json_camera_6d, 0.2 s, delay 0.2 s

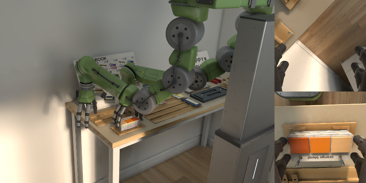R -47 142 1383, -4 92 39, -79 20 -57, 122, tips 18 -69 147, 18 69 147, -18 69 147, -18 -69 146. L -233 122 1283, -4 92 39, -13 38 -92, 126, tips 18 71 146, 18 -72 147, -18 -72 147, -18 72 147. Base. Camera 711, 4 -92 -39
{"right": {"position": [-0.047, 0.142, 1.383], "rotation": [0.605, 0.332, -0.724, -0.795, 0.203, -0.572], "gripper": 0.122, "thumb": [0.018, -0.069, 0.147], "index": [0.018, 0.069, 0.147], "middle": [-0.018, 0.069, 0.147], "ring": [-0.018, -0.069, 0.146]}, "left": {"position": [-0.233, 0.122, 1.283], "rotation": [0.990, 0.089, -0.105, -0.131, 0.378, -0.917], "gripper": 0.126, "thumb": [0.018, 0.071, 0.146], "index": [0.018, -0.072, 0.147], "middle": [-0.018, -0.072, 0.147], "ring": [-0.018, 0.072, 0.147]}, "base": [0.000, 0.000, 0.000]}

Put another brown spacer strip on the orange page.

{"right": {"position": [-0.047, 0.132, 1.379], "rotation": [0.605, 0.332, -0.723, -0.795, 0.203, -0.572], "gripper": 0.125, "thumb": [0.018, -0.070, 0.147], "index": [0.018, 0.071, 0.147], "middle": [-0.018, 0.069, 0.147], "ring": [-0.018, -0.071, 0.146]}, "left": {"position": [-0.229, 0.119, 1.291], "rotation": [0.994, 0.076, -0.078, -0.101, 0.380, -0.919], "gripper": 0.126, "thumb": [0.018, 0.071, 0.146], "index": [0.018, -0.072, 0.147], "middle": [-0.018, -0.071, 0.146], "ring": [-0.018, 0.071, 0.146]}, "base": [0.000, 0.000, 0.000]}
